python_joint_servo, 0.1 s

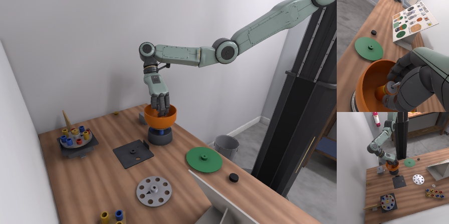R joints 18 49 45 36 -105 -104, 699 -85 1015, 0 0 -100, -3 100 0, 35, tips 19 29 149, 31 83 150, 8 83 150, -13 49 80. Torso joints 783. Base. Camera 922 596 1401, -31 -82 -48, -94 34 3
arm.servo_j([0.310, 0.858, 0.778, 0.624, -1.829, -1.811])
arm.gripper.move(0.035)
arm.move_thumb(0.019, 0.029, 0.149)
arm.move_index(0.031, 0.083, 0.150)
arm.move_middle(0.008, 0.083, 0.150)
arm.move_ring(-0.013, 0.049, 0.080)
torso.move(0.783)
base.move(0.000, 0.000, 0.000)

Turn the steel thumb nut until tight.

arm.servo_j([0.312, 0.860, 0.772, 0.625, -1.826, -1.813])
arm.move_middle(0.007, 0.083, 0.150)
